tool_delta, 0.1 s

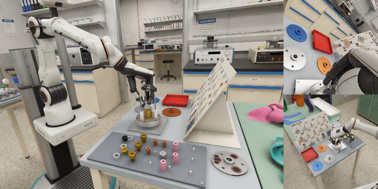R -4 276 700, 17 97 -16, 83 -5 55, 5, tips 21 53 177, 33 79 178, 9 79 178, -14 61 80, -31 59 72. Base. Camera 373, -2 33 94, 100 7 0

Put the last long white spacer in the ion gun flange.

R505498518500500500495t502511497i498494498m500495497r500500500l501500500 B500500500
